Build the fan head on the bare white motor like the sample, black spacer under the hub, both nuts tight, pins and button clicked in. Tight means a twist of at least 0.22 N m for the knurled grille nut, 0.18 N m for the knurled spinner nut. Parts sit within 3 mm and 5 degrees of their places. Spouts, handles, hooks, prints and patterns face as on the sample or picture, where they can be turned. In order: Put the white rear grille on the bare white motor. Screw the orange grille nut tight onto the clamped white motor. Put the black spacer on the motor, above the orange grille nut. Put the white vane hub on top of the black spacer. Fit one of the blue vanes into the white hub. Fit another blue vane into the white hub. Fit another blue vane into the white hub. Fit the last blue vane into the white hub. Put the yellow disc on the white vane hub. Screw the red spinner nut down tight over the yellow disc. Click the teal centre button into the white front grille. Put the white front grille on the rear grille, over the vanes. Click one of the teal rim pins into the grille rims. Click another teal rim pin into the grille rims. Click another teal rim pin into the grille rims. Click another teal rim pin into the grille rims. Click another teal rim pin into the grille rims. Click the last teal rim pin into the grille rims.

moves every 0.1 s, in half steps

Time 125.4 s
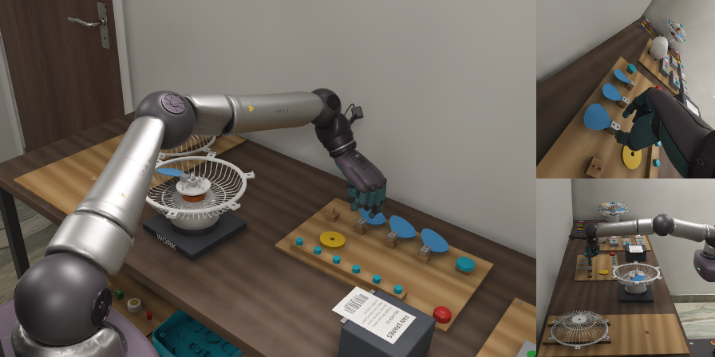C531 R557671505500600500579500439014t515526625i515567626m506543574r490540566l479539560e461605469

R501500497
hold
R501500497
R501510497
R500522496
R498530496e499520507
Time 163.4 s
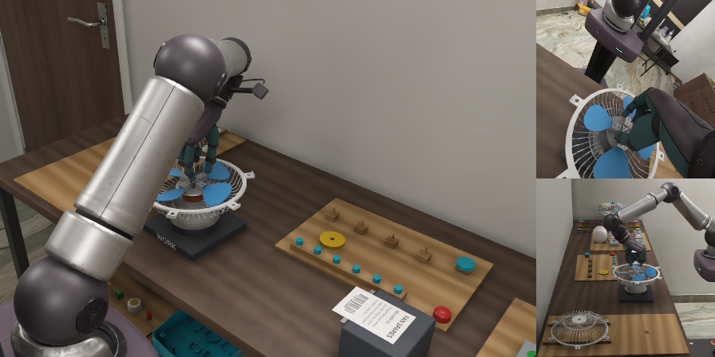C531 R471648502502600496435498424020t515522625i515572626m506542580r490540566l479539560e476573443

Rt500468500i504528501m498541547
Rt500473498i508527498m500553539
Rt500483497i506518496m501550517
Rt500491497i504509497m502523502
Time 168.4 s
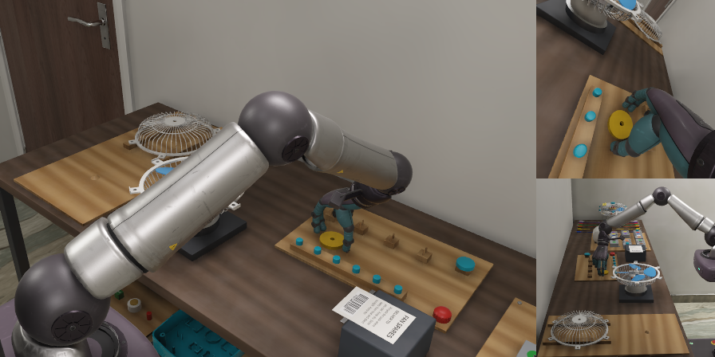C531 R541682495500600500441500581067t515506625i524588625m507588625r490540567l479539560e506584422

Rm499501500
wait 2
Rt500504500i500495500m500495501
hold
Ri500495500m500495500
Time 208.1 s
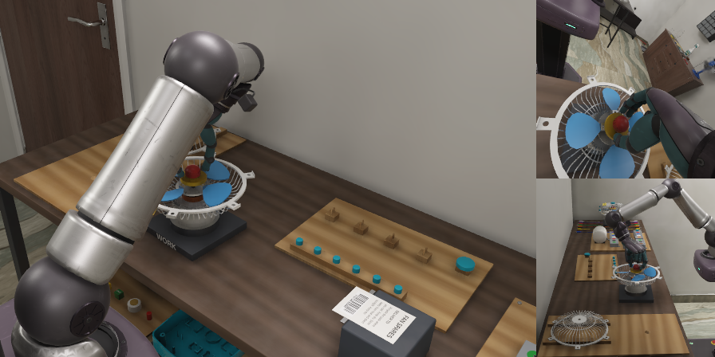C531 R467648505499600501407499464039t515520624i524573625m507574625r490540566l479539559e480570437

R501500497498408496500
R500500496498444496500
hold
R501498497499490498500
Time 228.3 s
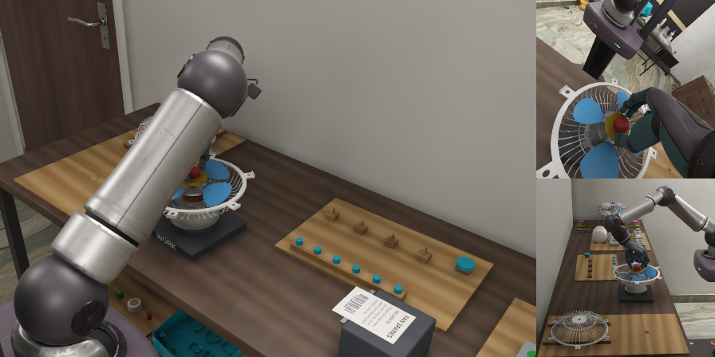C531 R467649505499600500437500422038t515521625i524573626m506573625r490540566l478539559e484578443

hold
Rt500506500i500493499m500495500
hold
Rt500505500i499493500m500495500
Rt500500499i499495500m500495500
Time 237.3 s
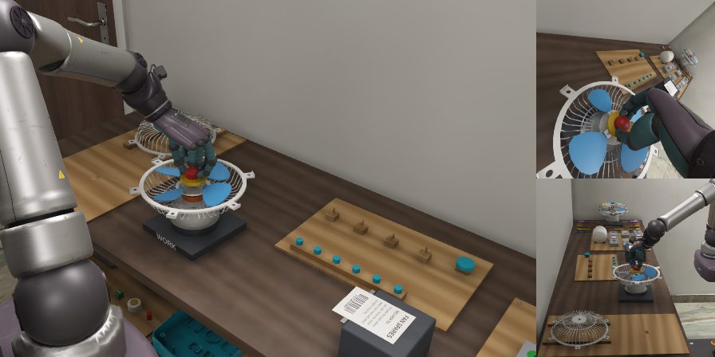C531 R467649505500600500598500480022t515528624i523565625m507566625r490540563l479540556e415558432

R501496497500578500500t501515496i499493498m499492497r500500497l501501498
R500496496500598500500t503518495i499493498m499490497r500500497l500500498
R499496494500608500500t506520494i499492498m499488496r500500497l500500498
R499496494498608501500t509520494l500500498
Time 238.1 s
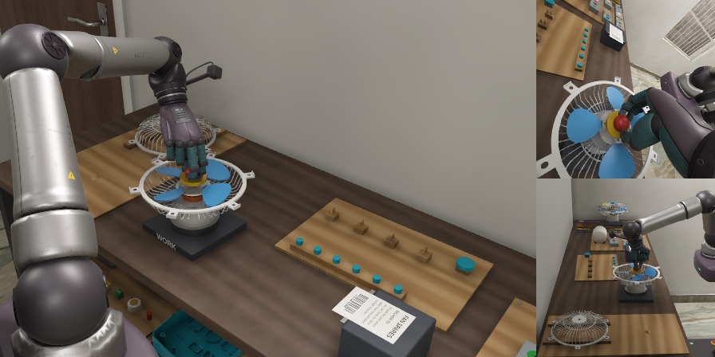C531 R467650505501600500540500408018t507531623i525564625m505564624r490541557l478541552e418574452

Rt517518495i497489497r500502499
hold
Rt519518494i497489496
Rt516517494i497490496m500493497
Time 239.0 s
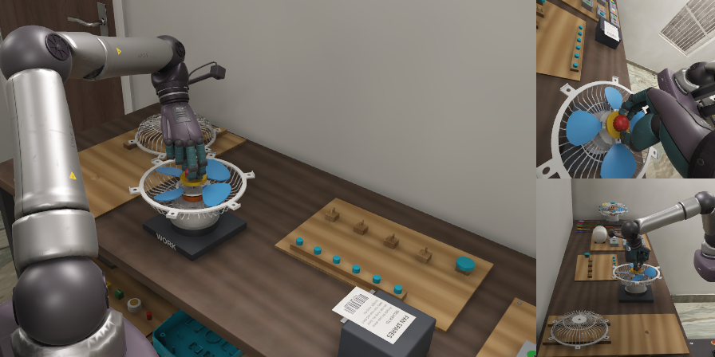C531 R467649505500600499537499407025t506528623i525568625m505567624r490543556l478542551e419574453

Rt507491501i499506500m501507500r500498506l500499503
Rt507495501m501503500r500500505l501497504
Rm501500501r500499503l501499505
R500498496500492500500r500500502l500499504
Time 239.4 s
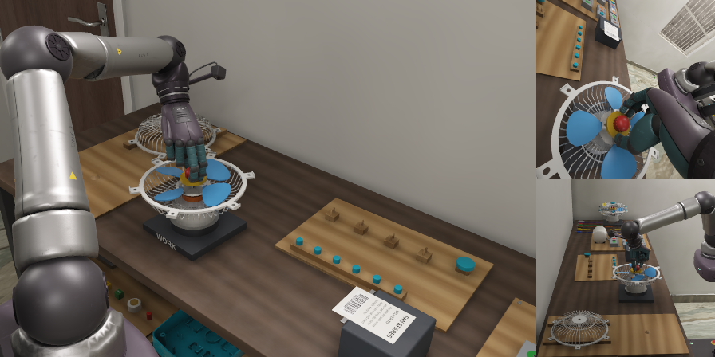C531 R467649505500600499537499407038t513520624i524573625m506573625r490541561l479539555e419574453

R500496496500468500500t501500500i499500500r500500502
R500494496500438500500r500500502l500500502
R501492497502406499500r500500502
R501494497502390499500r500500502
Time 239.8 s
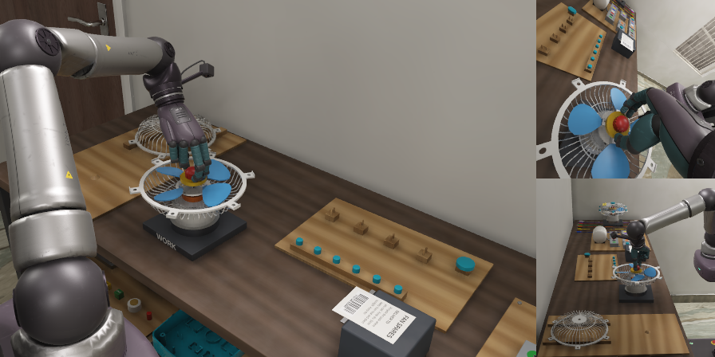C531 R467649505500600500562500421038t514520624i523574625m507573626r490541564l478539559e416570447

R501498497500392500500
R500502496500410500500r500499501
R499502498500444500500
R499500498500472500500
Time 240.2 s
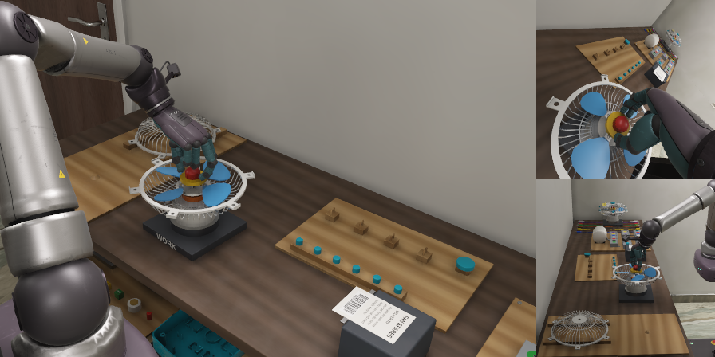C531 R467649505500600500593500464038t514520624i523574625m507573626r490540566l478539559e414561436

hold
hold
hold
Rt501502501i500499501m500497500
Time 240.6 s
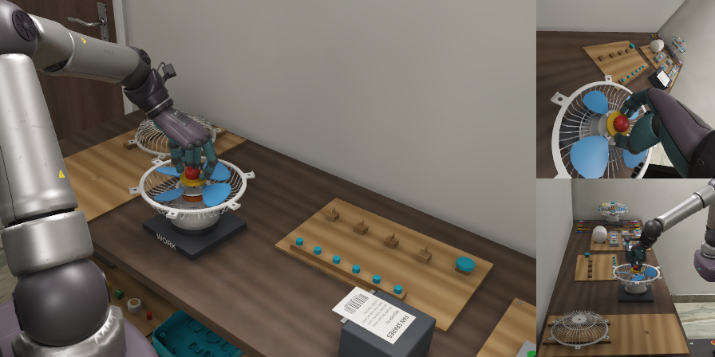C531 R467649505500600500595500468038t514520624i523574625m507573626r490540566l478539559e414560435

Rt501504501i500496501m500494500
Rt501505500i500495500
Rt500506500i500493500m500494500
Rt500506500i500494500m500494500
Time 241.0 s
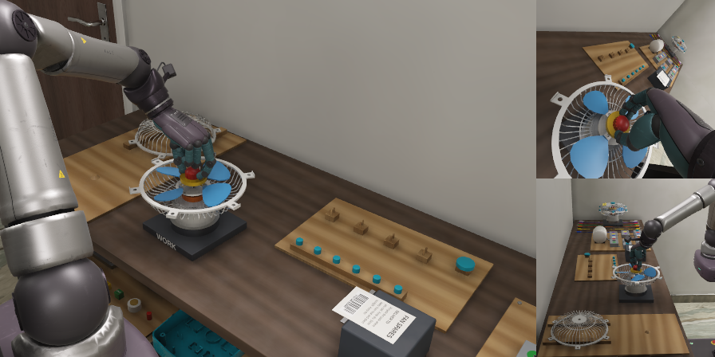C531 R467649505500600500595500468027t515525625i523568626m507567626r490540566l478539559e414560435

Ri500494500m500494500
Rt500503499i500498499m500498499
Rt501514496i499493498m499493497r500500499l500500499
Rt502525491i498489496m499489494r500500497l501500497
Rt503529489i498486495m499486493
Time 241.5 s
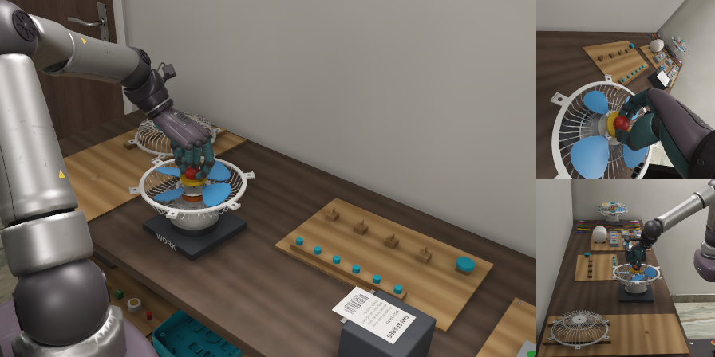C531 R467649505500600500595500468022t515528624i524565625m506565625r490540564l479539558e414560435

Rr500500497l501501497
R500496496502520499500i498486496m499485494r500500497
R501496497502546499500r500500497l500500498
R501496497500580500500r500500497l500500498
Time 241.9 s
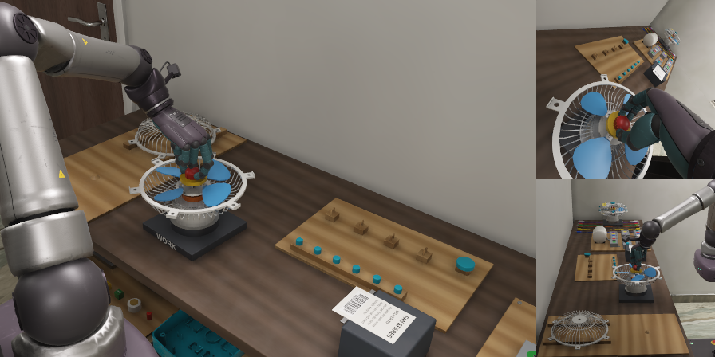C531 R467649505501600500591500459020t514529624i524564625m505564625r490540561l479540555e414562437

R503496496500608500500
R502496495501614502500t507527490r500501497l500501498
R499494494501604502500t511527490l500501498
R500494496499574503500
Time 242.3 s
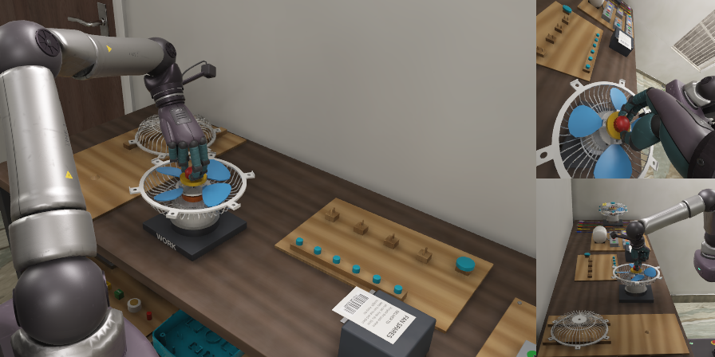C531 R467650505501600500547500412018t506530623i524562625m505564625r491541557l479541552e416572449

R501494497499542503500t517527490r499501499l500501499
hold
Rt519527490i497488495r499502499
R501494497
Rt520527490i496487495
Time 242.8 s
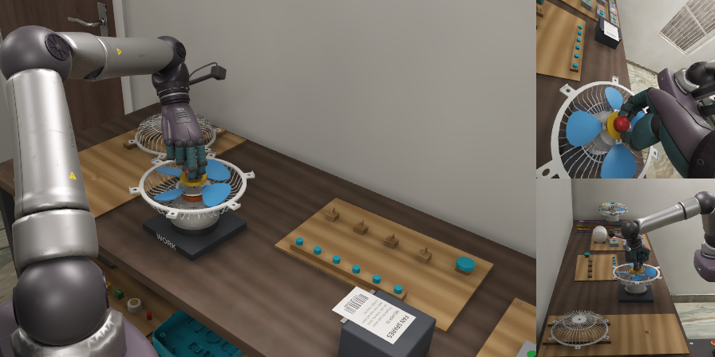C531 R467650505500600499537499407017t506530623i525562625m505563625r490542556l478542551e419574453

Rt514518495i497491497m501491496
R501496497500502500500t503504499i499498499m500498499
R501498497499500498500t500499500i500501500m500501500r500499500
Rt500497500i500503500m499503500
Rt502494500i500506500m500506500r500499501l500500501
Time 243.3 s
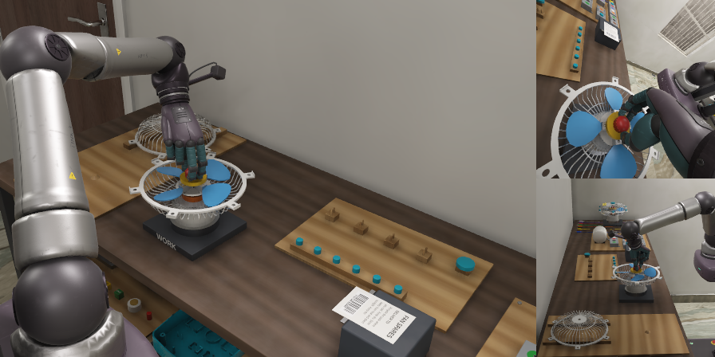C531 R467649505501600499537499407022t504528623i525565625m505565625r490542556l478542551e418574453

Rt507490501i499510500m501511500r500499504l501498503
Rt508492501i499508500m501507500l500499503
Rt507497501i499504500m501503500r500499507l501498505
hold
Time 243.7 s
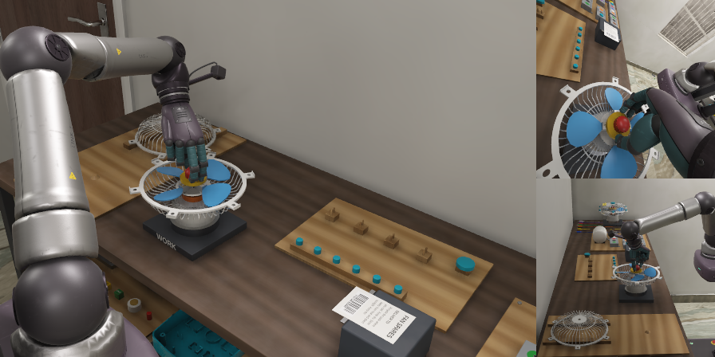C531 R467649505501600499537499407040t512519624i524574625m506574625r490541560l478540554e419575453

Rr500500504l501499504
R500494496t501498500i500502500m500503500r500500502l500500502
R501478497502498499500l500500502
R506460494502494499500r500500501
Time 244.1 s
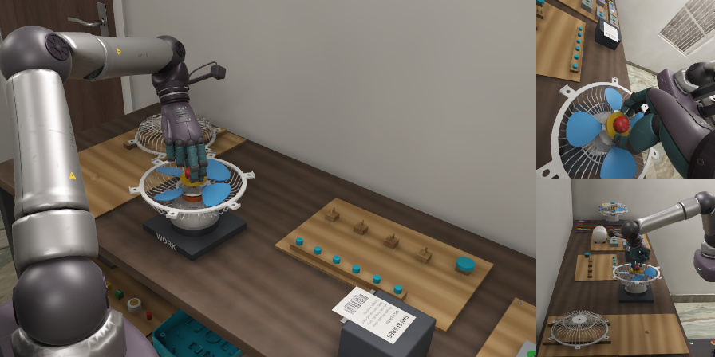C531 R467649505501600499537499407041t514519624i524575625m506575625r490540565l479539559e419574452

R518440492500488500500
R539430488500482500500
R567428481500476500500
R593436474500470500500
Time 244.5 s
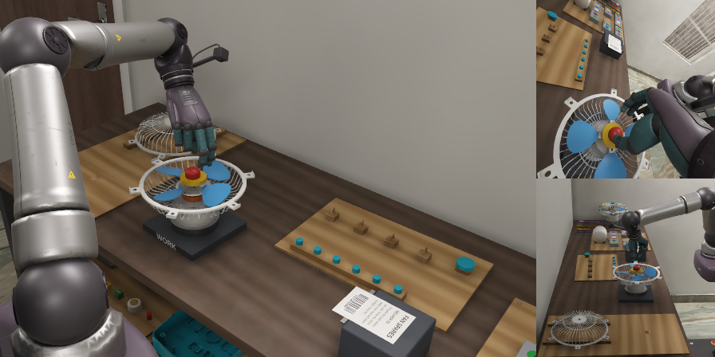C531 R472638504501600500545499411043t515518624i524576625m506577625r490540566l479539560e420570449

R613452469500466500500
R626472467500464500500
R632488466500462500500
R633500463500460500500
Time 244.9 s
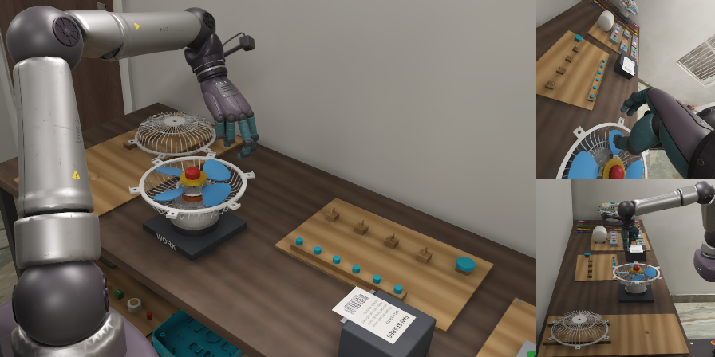C531 R492632499501600500562499422043t515518624i524576625m506577625r490540566l479539560e427565445

R633510463502458499500
R633516463502458499500
R632522466502456499500
R632526466500456500500
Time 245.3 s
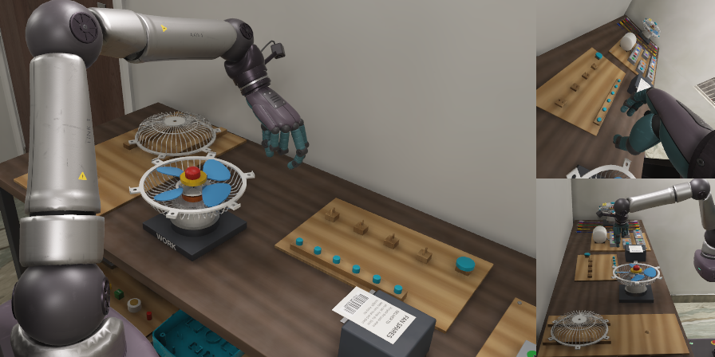C531 R514635494500600500579500439043t515518624i524576625m506577625r490540566l479539560e435562443

R630530467502456499500
R629534465501456497500
R629536465501456497500
R629538465502454499500
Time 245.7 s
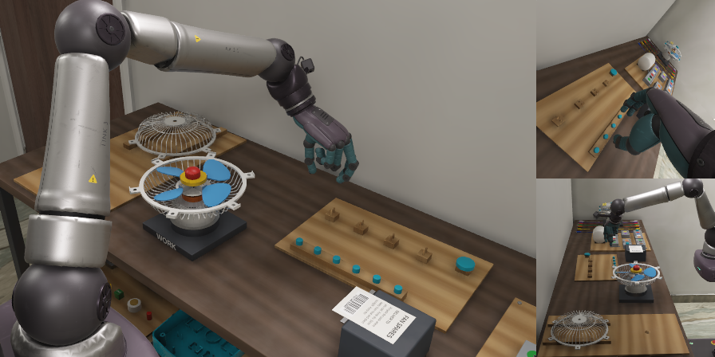C531 R536640489500600500592500461043t515518624i524576625m506577625r490540566l479539560e445562443

R628542468502454499500
R628544466502456499500
R628546466502456499500
R626548467502458499500
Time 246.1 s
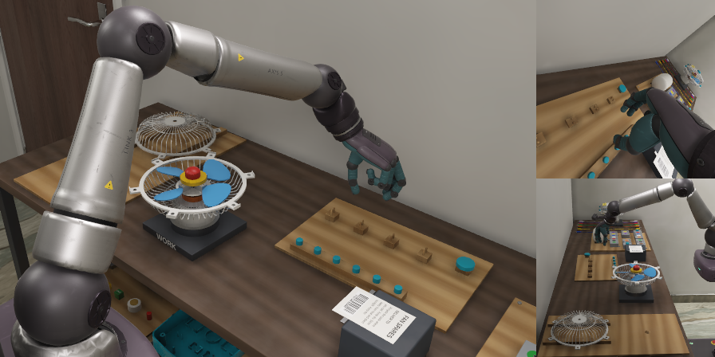C531 R555646485500600499599500483043t515518624i524576625m506577625r490540566l479539560e460564442

R626550467502458499500
R624552468502460499500
R624556468502462499500
R622558469502464499500
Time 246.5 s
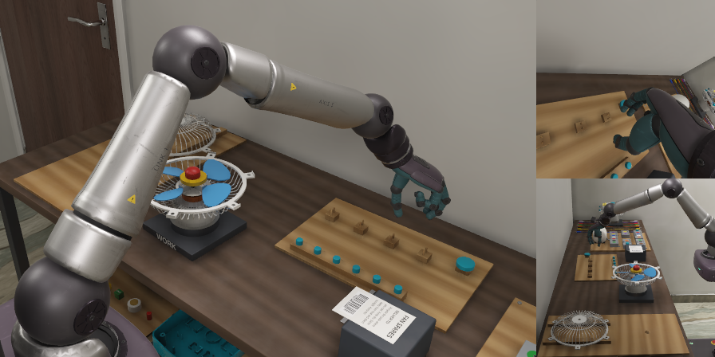C531 R576655480500600499600500507043t515518624i524576625m506577625r490540566l479539560e479569437

R616558470502466499500
R608558472503468501500
R592554477503474501500
R576550481504478500500
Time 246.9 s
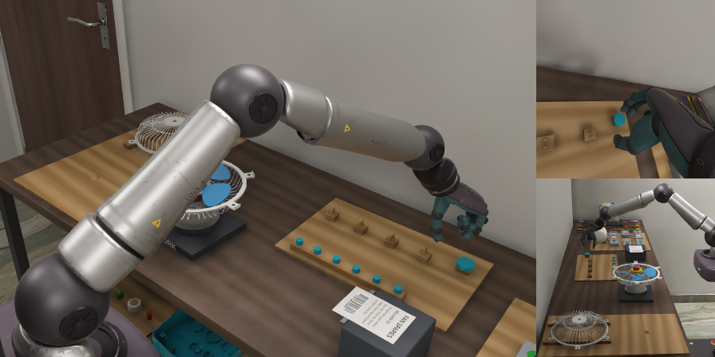C531 R595664476500600499596501526043t515518624i524576625m506577625r490540566l479539560e498579429

R552542487504484498500
R534534491502490499500
R516520496
hold
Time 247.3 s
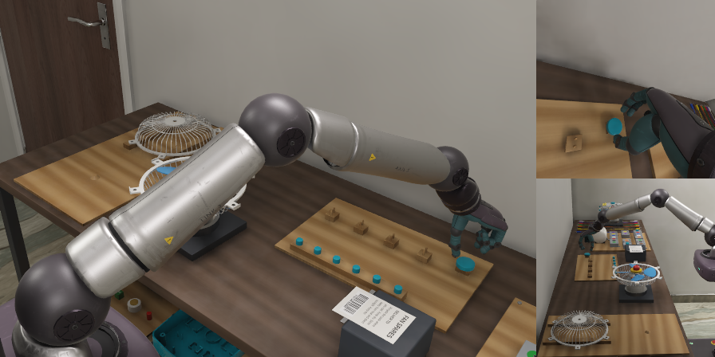C531 R604671474500600500594500535043t515518624i524576625m506577625r490540566l479539560e506587426

hold
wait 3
R497498499
R496498500
hold
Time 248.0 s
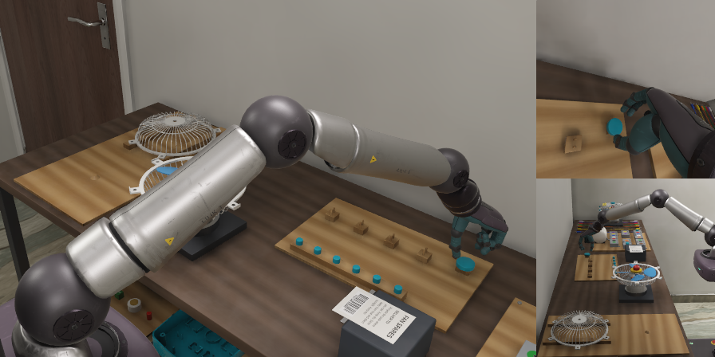C531 R605672474500600500594500535043t515518624i524576625m506577625r490540566l479539560e506587426

hold
hold
R497512499500498500500
R496524497
R498534496
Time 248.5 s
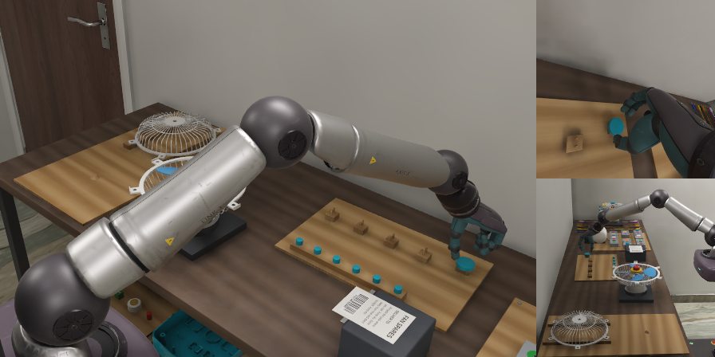C531 R604674474500600500593500536043t515518624i524576625m506577625r490540566l479539560e506588426

R498532496
R499526498
R497520499
hold
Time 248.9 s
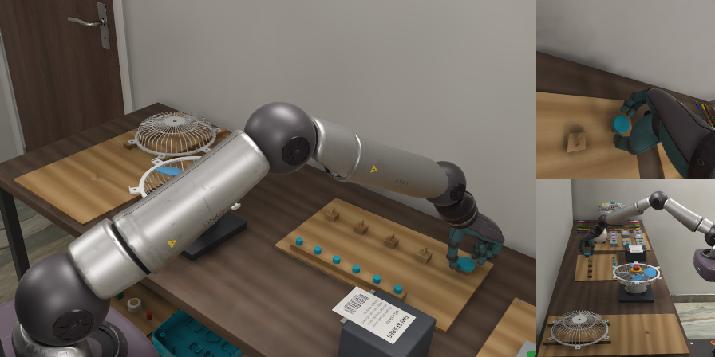C531 R604679474500600500593500536043t515518624i524576625m506577625r490540566l479539560e507590426

R497504499
hold
hold
Rt500505500i500496500m500495500
hold
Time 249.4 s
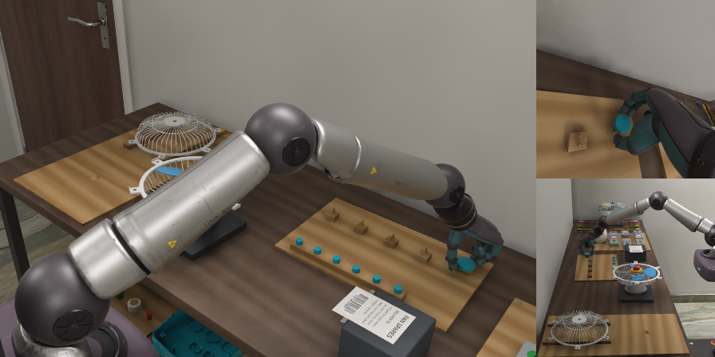C531 R604680474500600500593500536041t515519624i524575625m506575625r490540566l479539560e507590426

Rt500505500i500496500m500495500
Rt500504500i500496500m500495500
Rt500504500i500496500m500495500
Ri500496500m500495500
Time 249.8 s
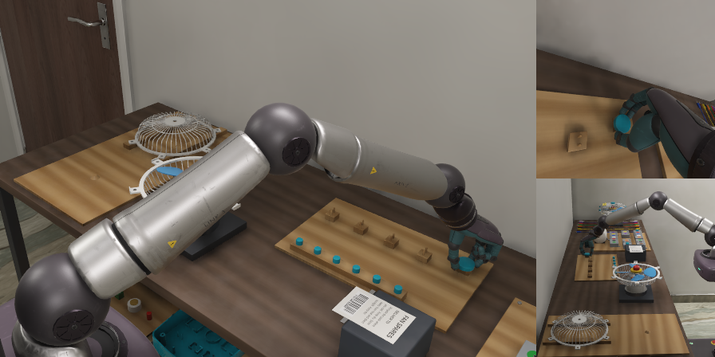C531 R604680474500600500593500536031t515524624i524569625m506569626r490540566l479539560e507590426

Rt500499500i500496500m500501500
Rt500504499i500499500m500498499
Rt501509498i499498499m500496498r500500498l500500498
Rt501512497i499497499m500494498r500500497l501500497
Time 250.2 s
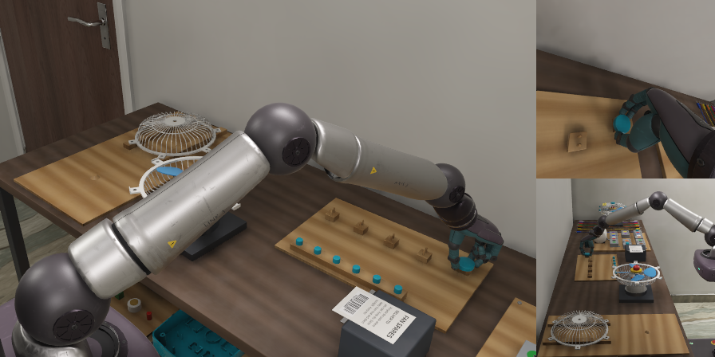C531 R604680474500600500593500536030t515524624i524568625m506569625r490540566l479539560e507590426

Rt501509498m500495498r500500497
Rm500495499r500500497l501501497
Rr500500497
Rr500500497l500500498
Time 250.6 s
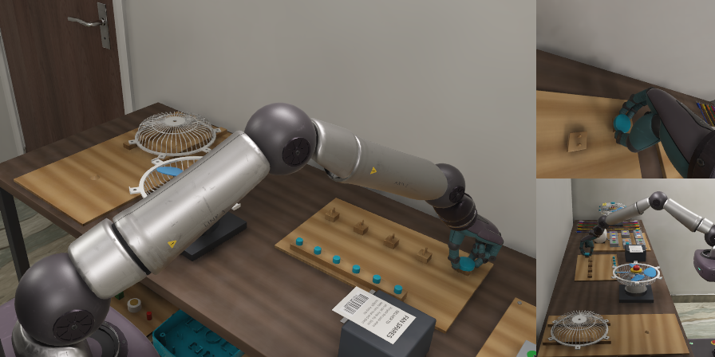C531 R604680474500600500593500536028t515525624i524569625m506569625r490540561l479540555e507590426

Rr500500497l500500498
hold
R499496498r500501497l500501498
R499480498
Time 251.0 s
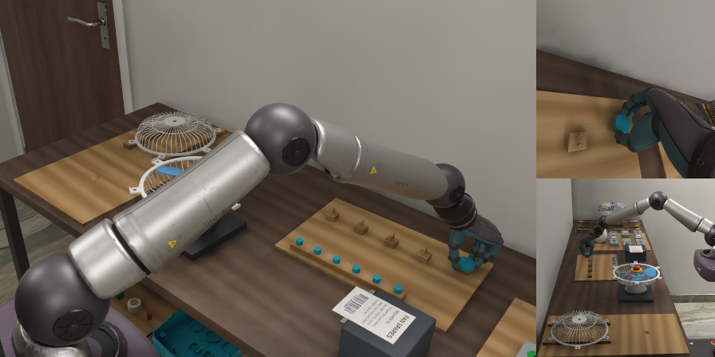C531 R604679474500600500593500536028t515525624i524569625m506569625r490540558l479540553e507590426

R499460498
R499434498t500508499r500501499l500501499
R497418499
R497412499
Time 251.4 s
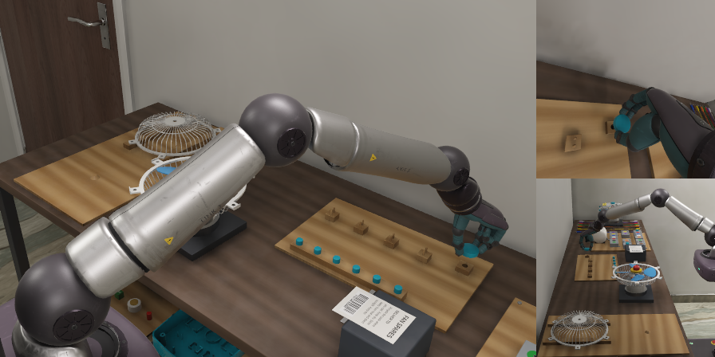C531 R604669474500600500593500536029t515525624i524569625m506569625r490541557l478541552e505586425

R497416499r499501499
R497428499
R499444498
R499464498
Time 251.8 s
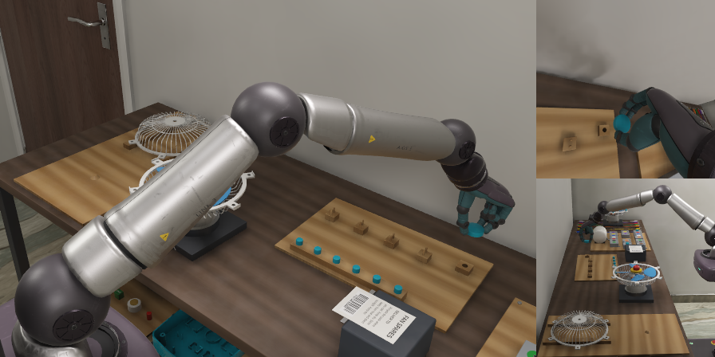C531 R604658474500600500593500536029t515525624i524569625m506569625r489542556l478542551e503582424

hold
hold
hold
hold
B500503500
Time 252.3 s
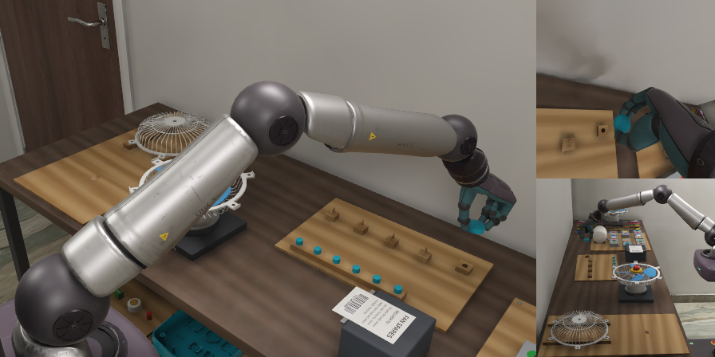C531 R604657474500600500593500536029t515525624i524569625m506569625r489542556l478542551e503581423

B500513500
B500526501
B500539502
B499549502
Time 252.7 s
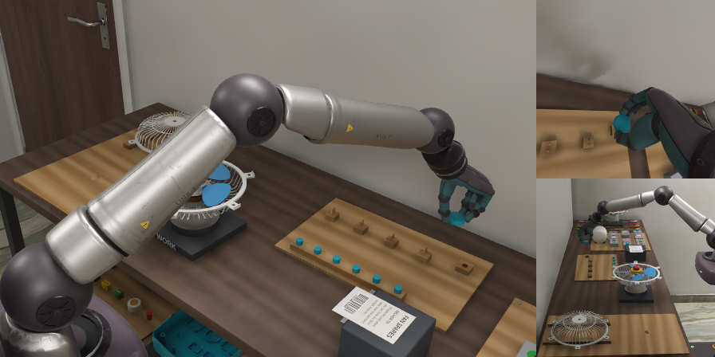C531 R595657483500600500593500536029t515525624i524569625m506569625r489542556l478542551e495581430

Rt499508498r500501499l500500499 B499557502
B499562502
B500563502
B500562502
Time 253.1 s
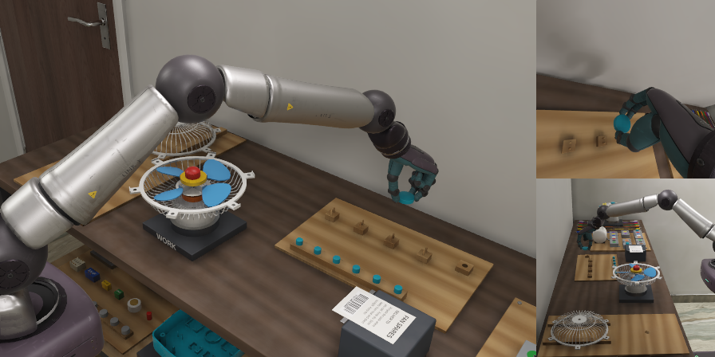C531 R573657500500600500593500537029t514525624i524568625m506569626r490543555l478542551e475581446

B499557502
B499549502
B499539502
B500527501
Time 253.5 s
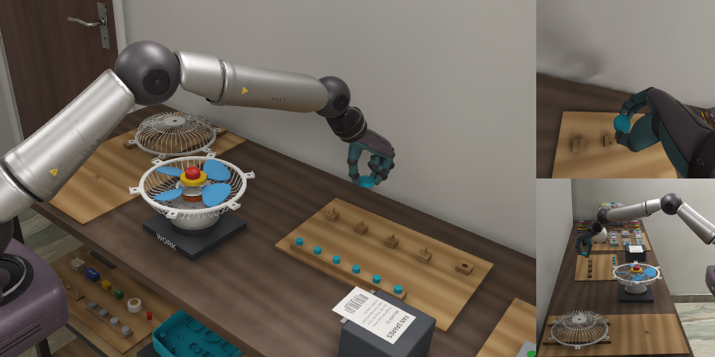C531 R558656513500600500593500537029t514525624i524568625m506569626r490543555l478542550e457581460

B500514500
hold
hold
hold
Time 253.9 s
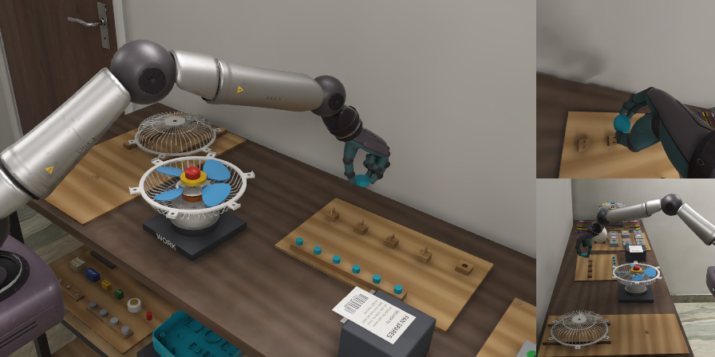C531 R556657514500600500593500537029t514525624i524568625m506569626r490543555l478542550e455581462

hold
hold
hold
hold
R497496499
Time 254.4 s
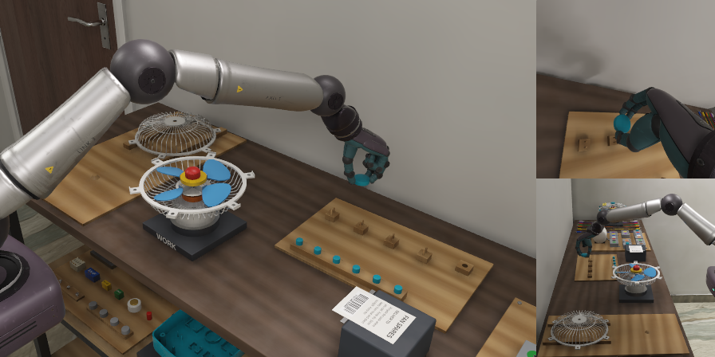C531 R555657515500600500593500537029t514525624i524568625m506569626r490543555l478542550e455581462

R497482499
R493466504
R474460519500498500500
R451464539500494500500
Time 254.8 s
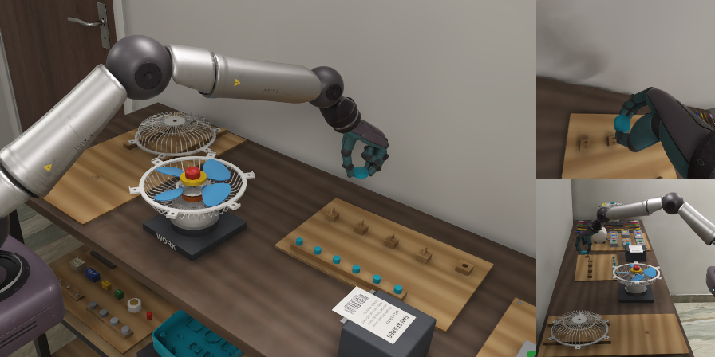C531 R554653515500600500593500537029t514525624i524568625m506569626r490543555l478542550e453579463

R423474559500492500500
R406478575500490500500
R395484583500488500500
R391488588500488500500
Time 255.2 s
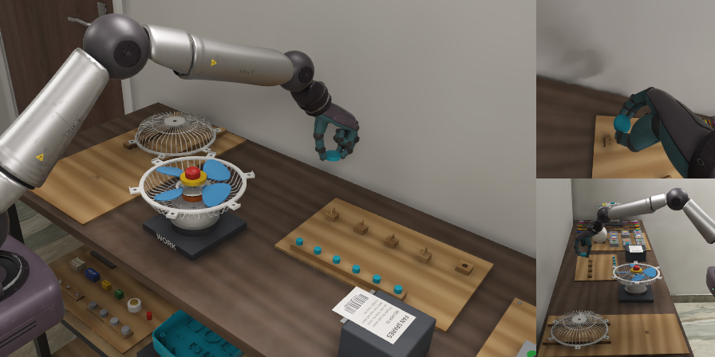C531 R538649528500600500590500543029t514525624i524568625m506569626r490543555l478542550e445573466

R390490586500486500500
R391492588500486500500t501508498
R388494587500486500500
R389496589500486500500
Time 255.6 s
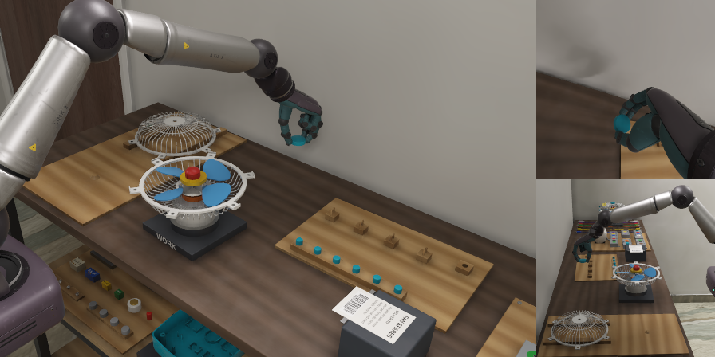C531 R520648543500600500586500550029t515525624i524568625m506569626r490543555l478542550e435568471

R389498589500484500500
R391498588501484502500
R390500586501484502500
R390500586500484500500
